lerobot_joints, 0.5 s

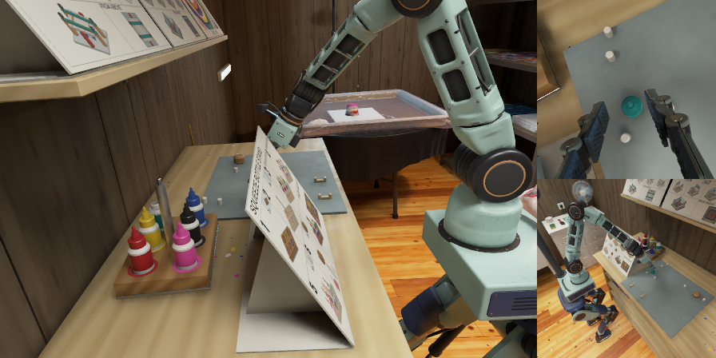R joints 3 20 -42 116 61 34 -77, 502 -285 950, 54 -9 -84, -18 -98 -1, 48. Torso joints 277. Base. Camera 432 651 1342, 4 -92 -40, -100 -1 -7
{"j1.pos": 2.7, "j2.pos": 19.9, "j3.pos": -42.2, "j4.pos": 115.7, "j5.pos": 60.7, "j6.pos": 34.1, "j7.pos": -76.9, "grip.pos": 35, "t1.pos": 277.2, "forward.pos": 0.0, "left.pos": 0.0, "turn_left.pos": 0.0}

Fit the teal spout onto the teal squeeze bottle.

{"j1.pos": 4.4, "j2.pos": 19.1, "j3.pos": -40.6, "j4.pos": 118.2, "j5.pos": 64.6, "j6.pos": 31.9, "j7.pos": -82.5, "grip.pos": 35, "t1.pos": 277.2, "forward.pos": -0.1, "left.pos": 0.1, "turn_left.pos": 0.0}
